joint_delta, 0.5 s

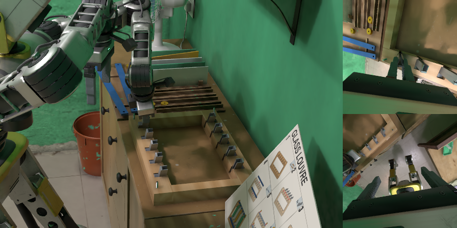R joints 125 21 -83 111 128 -95 94, 278 -24 326, 0 0 -100, 0 -100 0, 110. L joints 104 47 -116 127 -97 98 100, 335 262 93, -2 46 -89, 36 -83 -43, 13. Torso joints 376. Base. Camera 638 -1161 941, -13 86 -50, 98 18 5

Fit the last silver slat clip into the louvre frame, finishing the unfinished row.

L486507488503477491503487 B500500500
